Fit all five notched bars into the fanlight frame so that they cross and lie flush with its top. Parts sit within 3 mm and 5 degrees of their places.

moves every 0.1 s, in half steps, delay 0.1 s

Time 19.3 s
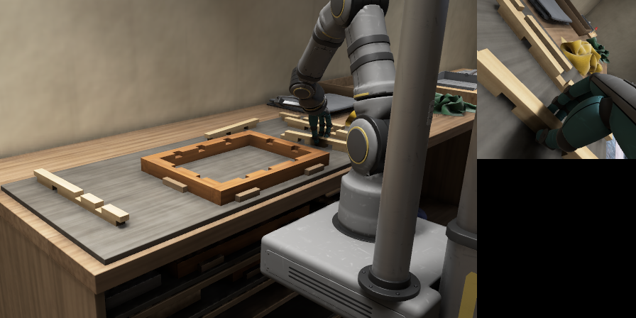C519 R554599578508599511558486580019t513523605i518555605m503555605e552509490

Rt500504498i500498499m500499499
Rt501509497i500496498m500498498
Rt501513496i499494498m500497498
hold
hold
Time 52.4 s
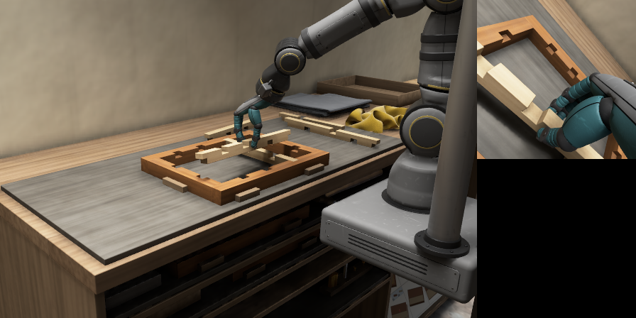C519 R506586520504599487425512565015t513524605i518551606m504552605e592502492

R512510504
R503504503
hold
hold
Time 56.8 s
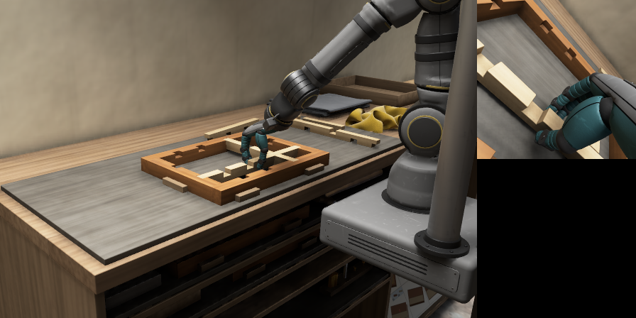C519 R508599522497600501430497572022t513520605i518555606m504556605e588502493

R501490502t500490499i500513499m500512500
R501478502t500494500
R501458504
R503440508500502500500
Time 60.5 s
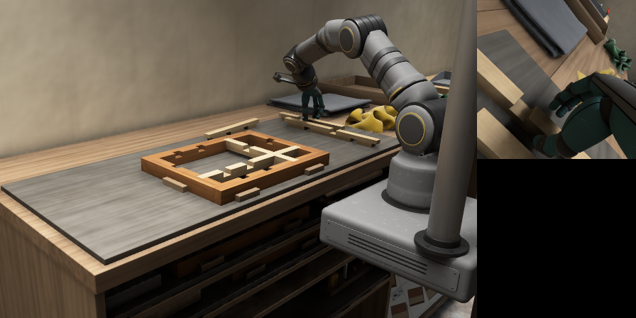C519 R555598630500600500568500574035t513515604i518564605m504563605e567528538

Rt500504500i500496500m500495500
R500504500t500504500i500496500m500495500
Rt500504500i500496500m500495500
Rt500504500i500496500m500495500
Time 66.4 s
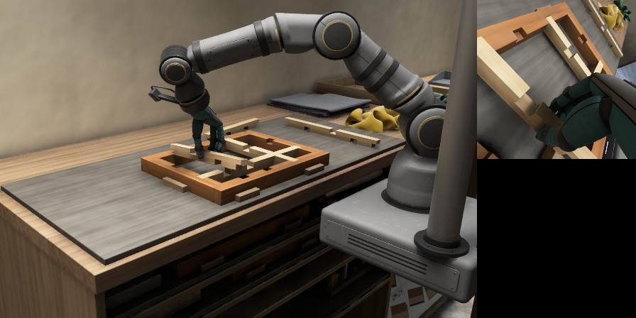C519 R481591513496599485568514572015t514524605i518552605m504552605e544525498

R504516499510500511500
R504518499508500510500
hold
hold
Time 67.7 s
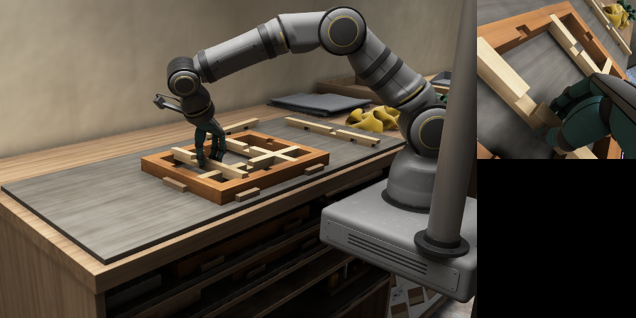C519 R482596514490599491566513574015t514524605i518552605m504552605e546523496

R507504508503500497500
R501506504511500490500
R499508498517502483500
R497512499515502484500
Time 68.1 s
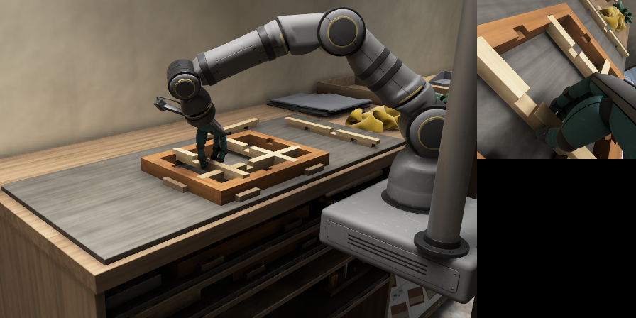C519 R483596514492599493567510574015t514524605i518551605m504551605e546523497

R500512500509500490500
R501508502
hold
hold
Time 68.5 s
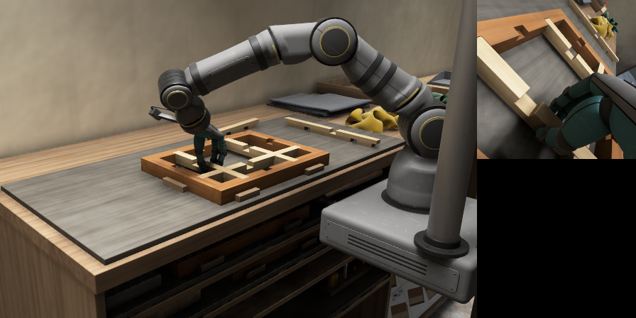C519 R483598514499600501567500574015t514524605i518552605m504551605e542527495

Rt500509498i500496499m500497499
R501500502t500499500i500499500m500499500
Ri500501500m500501500
Rt500499500i500502500m500502500
R500498500t500499500i500503500m500503500
Rt500498500i500503500m500503500
Rt500492500i500508500m500509500
Rt499488500i500513500m500514500
Ri500512500
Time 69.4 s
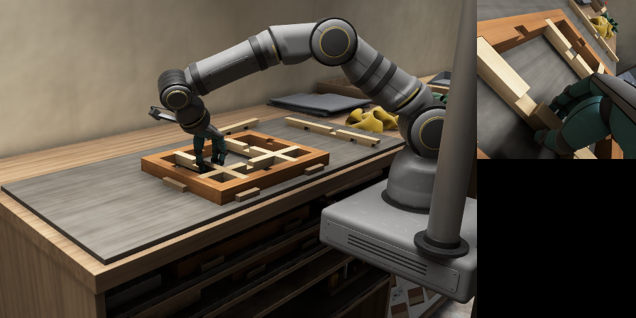C519 R483598514500600501567500574024t514520605i518556605m504556605e542527495

R501498502t499494500
R501488502m500503500
R503472501
R503450503500498500500
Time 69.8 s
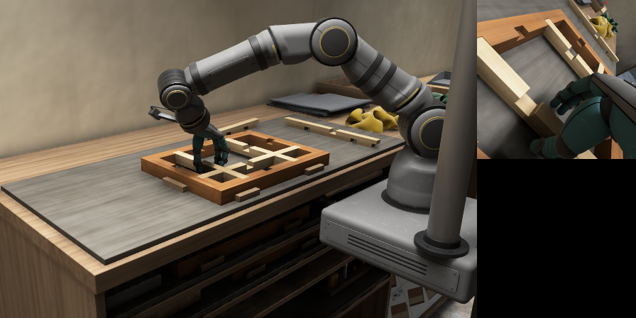C519 R483598514500600501567500574045t513510605i518568605m504568605e542527495

R507438508500494500500
R518442521500482500500
R532456537500466500500
R552476556500446500500
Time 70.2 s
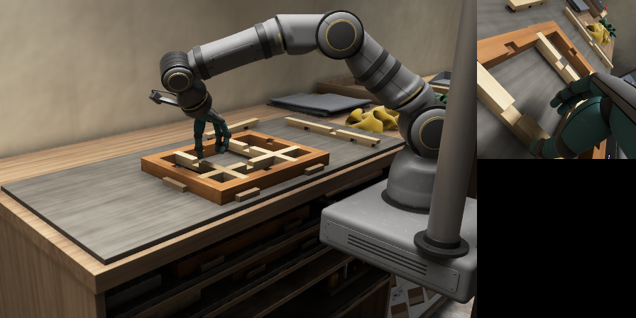C519 R484589515499600501564500577046t513509605i518568605m504568605e546523495

R565488570499432498500
R576496581499422498500
R579498584500418500500
R580498586500416500500
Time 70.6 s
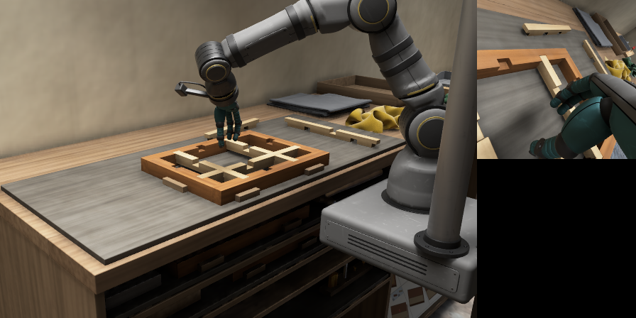C519 R494586527500600500531500595046t513509605i518568605m504568605e562511497

R581500586502414499500
R581500586502414499500
R578500583499416498500
R572500576497424499500
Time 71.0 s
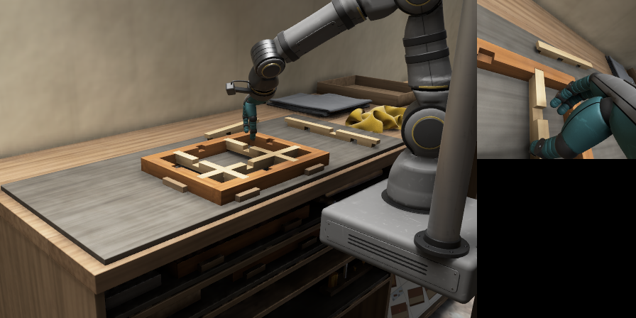C519 R508586542500600501479499598046t513509605i518568605m504568605e583503496

R563498571500430500500
R558498567501436502500
R554496562503442501500e535500520
R550498558502444499500e530502532
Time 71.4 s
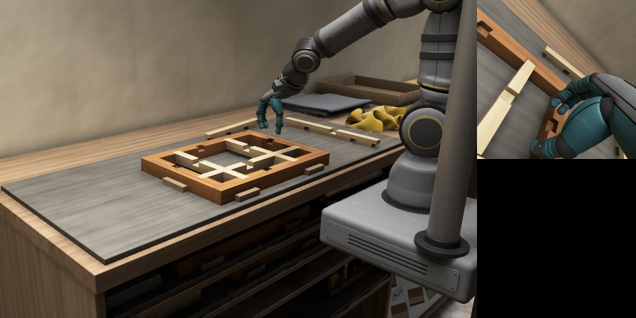C519 R520586554500600499439500579046t513509605i518568605m504568605e594502495

R549500555502446499500e527504541
R550502557500448500500e515506541
R550500557500448500500e507506542
R548494557502446499500e521512554
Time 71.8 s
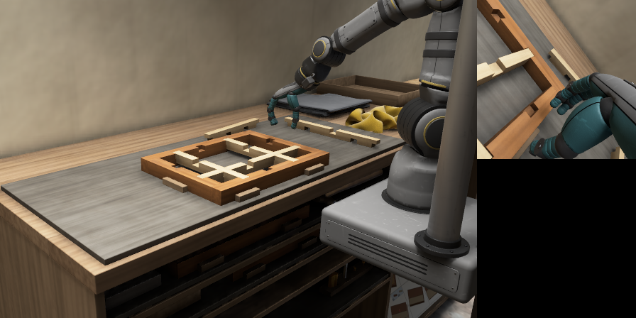C519 R529586564500600500416500555046t513509605i518568605m504568605e599502501

R556494567503436501500e559530587
R570498577502426499500
R580506586499420498500
R582506588499416496500
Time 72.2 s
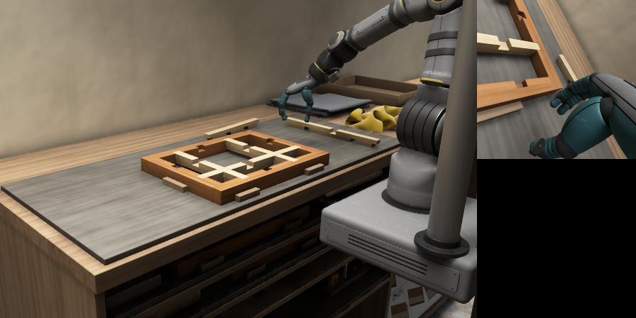C519 R537584573499600501403499526046t513509605i518568605m504568605e607507514

R580504586499416498500
R580504586501416497500
R576506583501420497500
R572510576501426497500e463590587
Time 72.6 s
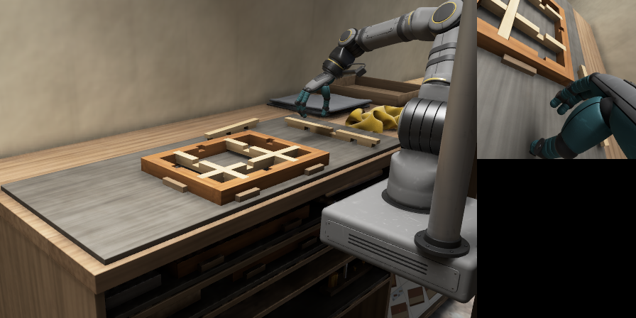C519 R551585588499600500403499474046t513510605i518568605m504568605e616523536

R557518560499440498500e456576567
R541524545502456499500
R522522526502474499500
R511516513502488499500
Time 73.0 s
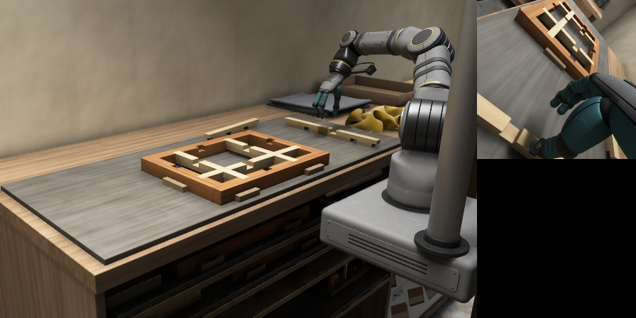C519 R564589602500600500425499434046t513510605i518568605m504568605e610538549

R503508503
hold
hold
R498498501
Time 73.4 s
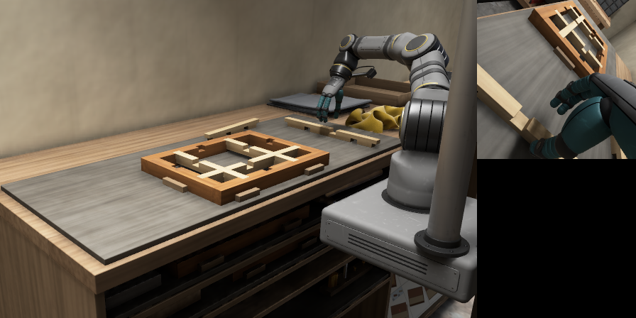C519 R565591604500600500429500430046t513510605i518568605m504568605e608541551

hold
R498502501t500503500i500498500m500498500
R498516501t500505500i500495500m500495500
R498532501m500495500
R498544501t500505500i500495500m500495500
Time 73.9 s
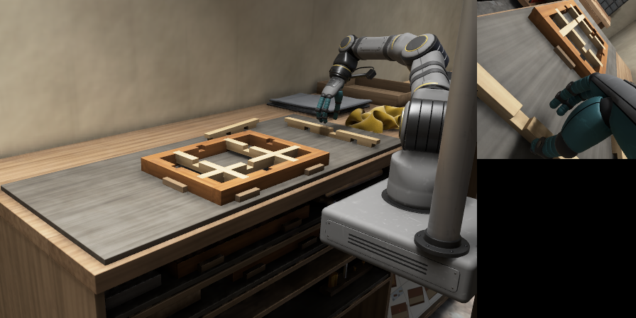C519 R565593604500600501429500430040t513512605i518565605m504566605e608541551

R498544501t500505499i500495500m500495500
R498534501t500505499i500495500m500495500
R497522499t500505500i500495500m500495500
R499512498t500504500i500495500m500495500
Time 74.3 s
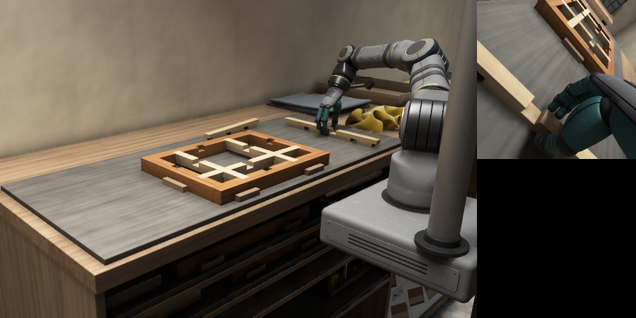C519 R565600604500600500429500430029t513518604i518560605m504560605e609544552

Rt500504500i500495500m500495500
Rt500505500i500495500m500495500
Ri500495500m500494500
Rt500504500i500495500m500494500
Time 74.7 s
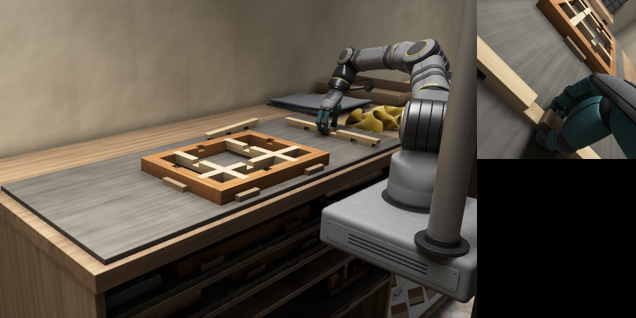C519 R565601604500600501429500430018t513523605i518554605m504554606e610544552

Rt500502499i500499499m500499499
Rt501509497i499496498m500498498
Rt501515495i499493497m500497497
Rt501517495i499491497m500495498
Rt501515496i500490497
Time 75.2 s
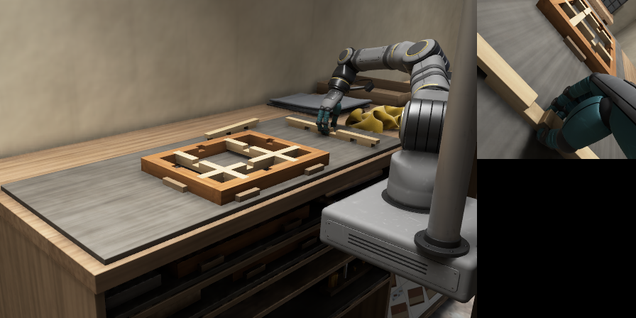C519 R565601604500600501429500430016t513524604i518553605m504553605e610544552

Rm500494498
hold
hold
hold
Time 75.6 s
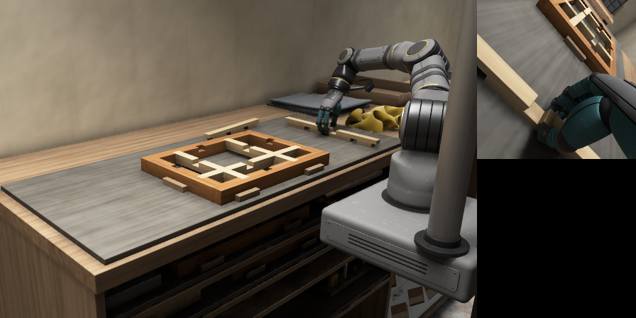C519 R565601604500600501429500430015t513525604i518552605m503553605e610544552

hold
R497498499
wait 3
R500486500
R499470498
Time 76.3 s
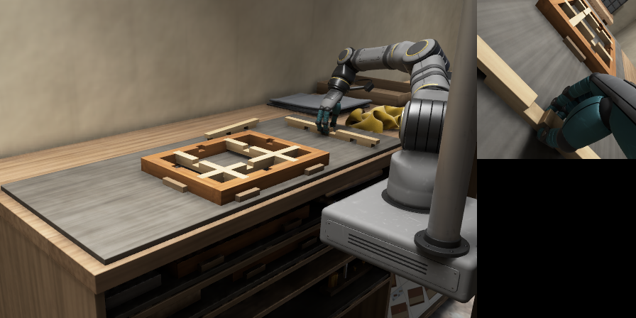C519 R564601603500600501429500430015t513525604i518552605m503552605e609544552

R497444497
R491428493499504498500
R478430480499514498500e498454477
R459446463499526498500
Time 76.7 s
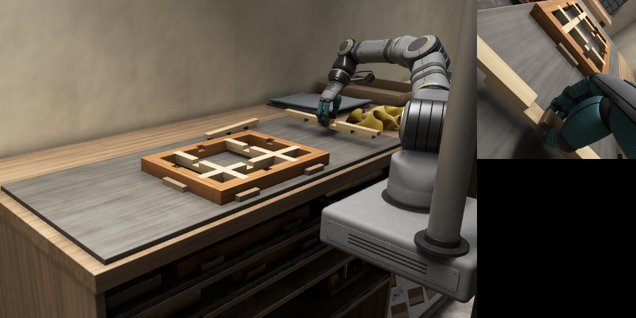C519 R564595603500600501429500430015t513525604i518552605m503552605e609541551

R436468440501540496500
R417486421501552496500
R405496406501560496500
R399500402499564496500e491414420
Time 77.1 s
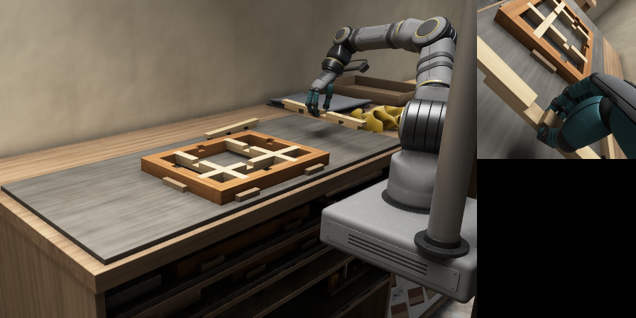C519 R554586594503600501415503447015t513525604i518552605m503552605e611529543

R397500401499564496500e471416417
R397500401498564494500
R397500401498566494500
R397500401498566494500
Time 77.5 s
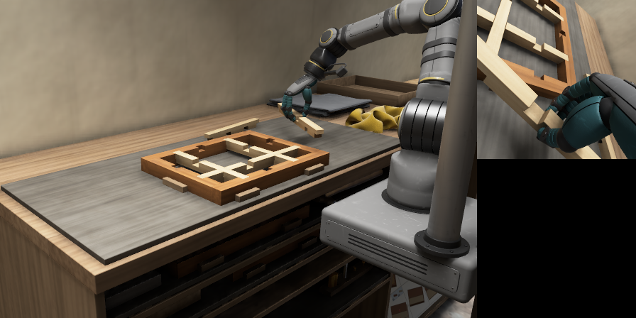C519 R536586576506600499402506483015t513525604i518552605m503552605e608514528

R395500401497566497500
R396500403497564497500
R398500405497564497500
R401500408497562497500
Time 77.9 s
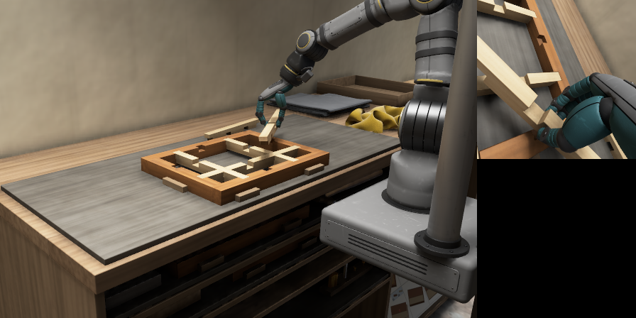C519 R518586559508599494403510523015t513525604i518552605m503552605e595505512

R406500408497560499500
R410502415496556499500
R425506431496548501500
R444512450496536501500e469512532
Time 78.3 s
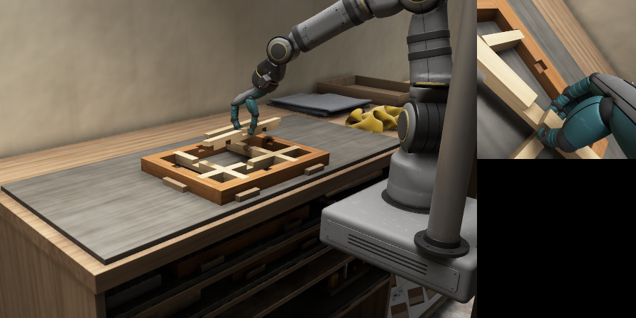C519 R501586542508599489418513556015t513525604i518552605m503552605e586504505

R467512472498522501500e480510528
R485508486e491508522
hold
hold
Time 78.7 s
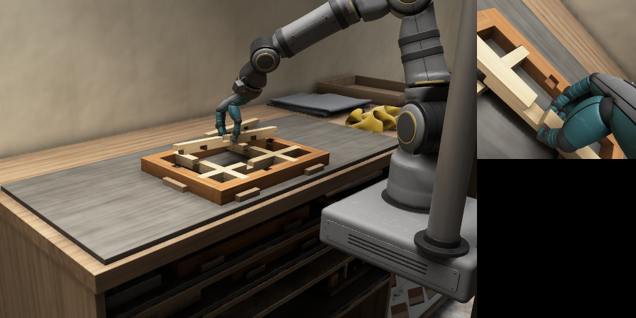C519 R494588535506599486429514569015t513525604i518552605m503552605e581505510

R501500502
hold
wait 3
R501500504
hold
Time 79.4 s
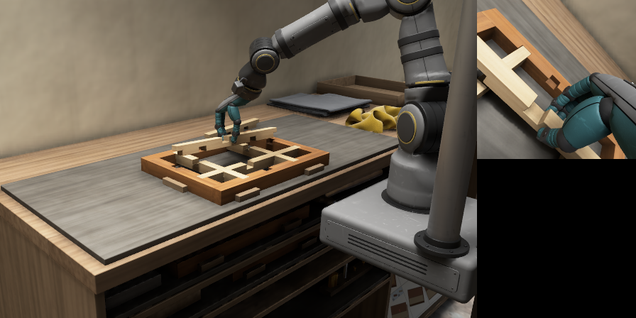C519 R493588535506599486429514569015t513525604i518552605m503552605e581506511

hold
hold
R503506501497502499500
R504514501
R503516501e500506517
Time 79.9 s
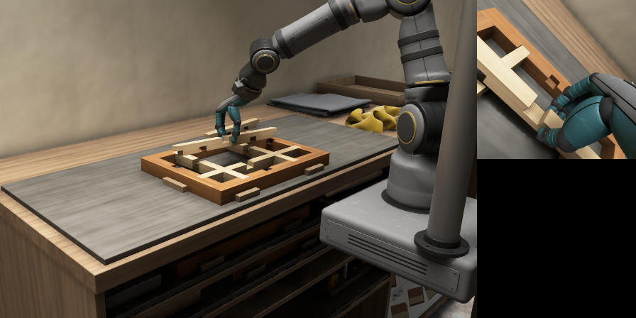C519 R494589535506599486429514569015t513525604i518552605m503552605e581506511

R503512501e500506517
R504506505e503504516
R506504506e504502511
R504508505503500497500e498504511
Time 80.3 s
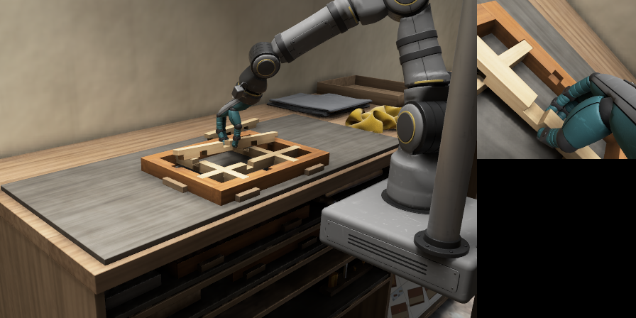C519 R494591535506599485429515569015t513525604i518552605m503552605e581507514

R501512502506500494500e489506512
R498518501506500494500e486510514
R498520501506500494500e486510515
hold
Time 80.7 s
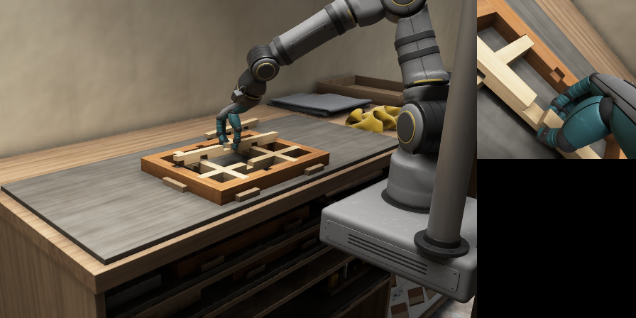C519 R494593536509599488430515569015t513525604i518552605m503552605e580508516

R500506500
Rt500515495
hold
hold
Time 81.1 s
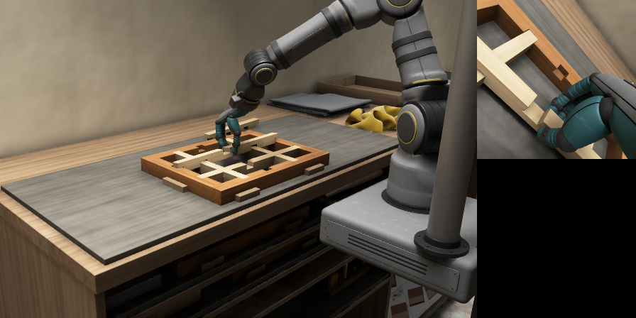C519 R494595535511599490430515570015t513525604i518552605m503552605e579508517

R501504502497500503500
R501508504495498504500e505504513
R499508504e505506520
R498504505e503508520
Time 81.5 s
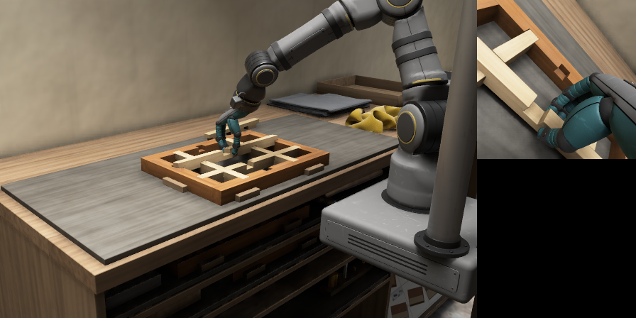C519 R494596535509599488429515569015t513525604i518552605m503552605e579509518

R496504508e498510520
R495504510e498512520
R495504510501500502500e500510517
R494506508504500505500e500506511
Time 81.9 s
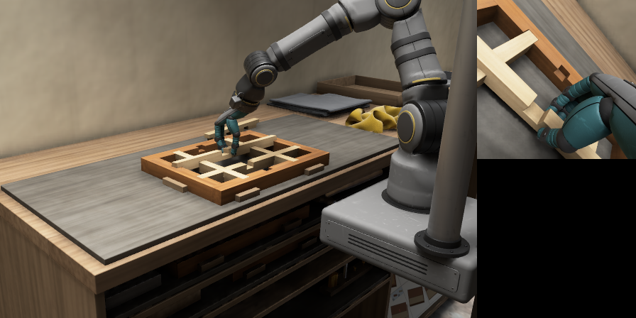C519 R493597536509599488429515569015t513524604i518552605m503552605e580510521

R499508504512500511500e504496494
R503510501517500517500e506488481
R504510499516500515500t500516495m500496499e504490482
R504512499e502496493
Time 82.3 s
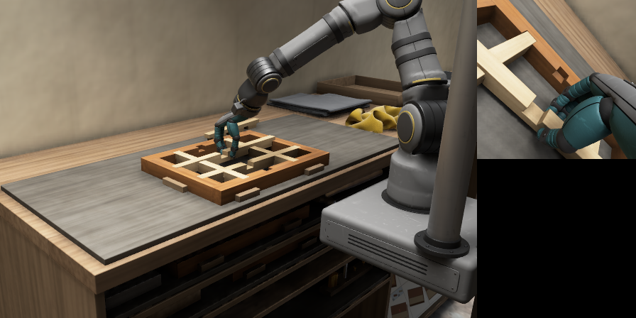C519 R493598537502600495428505569015t513524604i518551605m503552605e580510521

R502508499503500503500
R503504501501500502500
hold
hold
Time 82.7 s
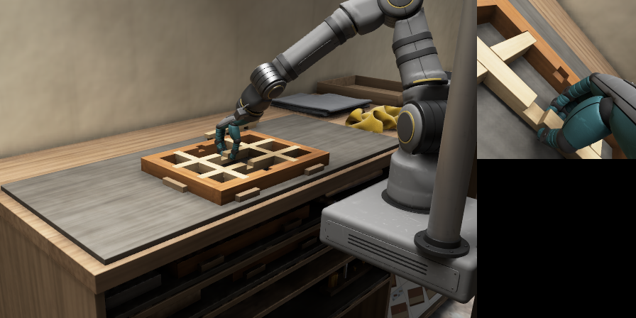C519 R493599537499600497428501570015t513524604i518551605m503552605e580510520

hold
Rt500508498i499496499m500498499
R501500502t500499500i500499500m500499500
Ri500501500m500501500
Rt500498500i500502500m500502500
Rt500498500i500502500m500503500
Rt500498500i500503500m500503500
Rt500492500i500509500m500510500
Rt500488500i500514500m500514500
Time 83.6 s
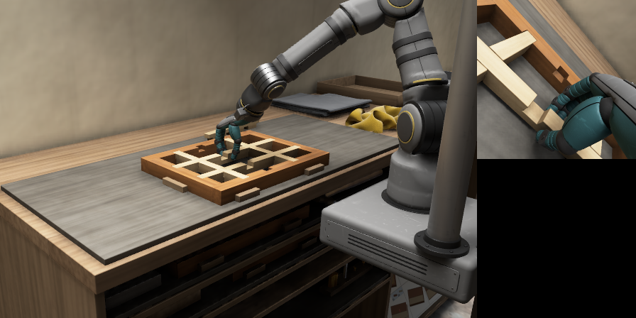C519 R493599537499600497428501570021t513521604i518554605m503555605e580509520

R501490502t500490500
R501474502
R501446502t500498500
R500418500
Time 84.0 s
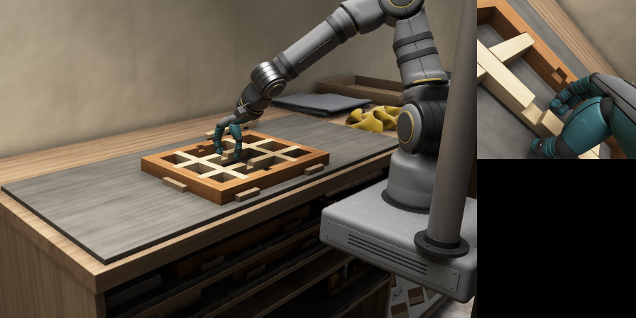C519 R493598537499600497428501570045t513510604i518568605m503568605e581509519

R501412502
R501426502
R501454502
hold
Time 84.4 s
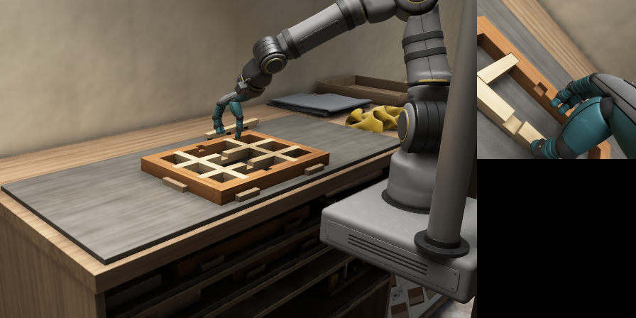C519 R493584537499600498428501570046t513510604i518568605m503569605e586506515

hold
hold
hold
R501498502
R500492506
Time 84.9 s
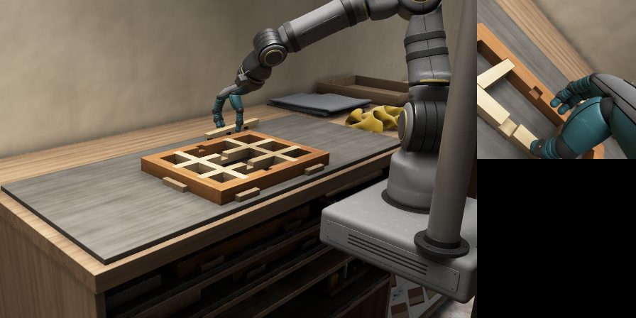C519 R493581537499600497428501569046t513510604i518568605m503569605e587506514

R500482513503502501500
R500470519506502504500
R500458525508502506500
R501446532509504507500e512490474
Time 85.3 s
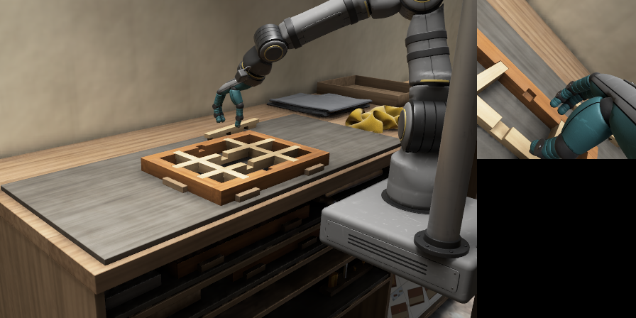C519 R493578539497600499429499570046t513510604i518568605m503569605e588506513

R501436538511504507500e510490469
R502428542513504506500e508490463
R503422544517502505500e505490460
R503422544518502502500e499490456
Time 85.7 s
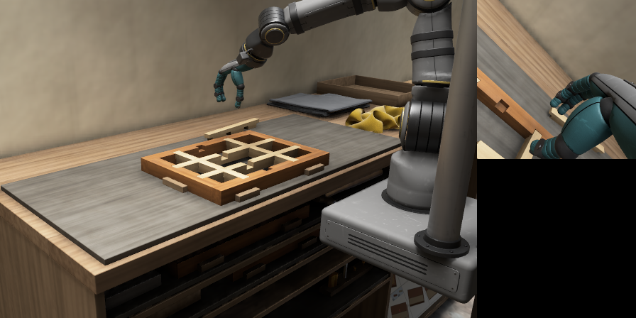C519 R493566546493600506430491571046t513510604i518568605m503569605e590504508

R503424544520502502500e491492452
R500430542519502500500e483494451
R498438541520500495500e473498454
R493450539518498491500e462500458
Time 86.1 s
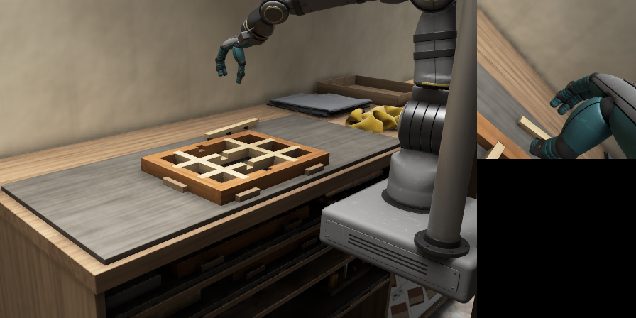C519 R493554553493598517431483571046t513510604i518568605m503569605e589502500

R489466540517498488500e454504465
R486486543514498486500e445508477
R483504548509496484500e440514492
R481520554505494483500e436518506
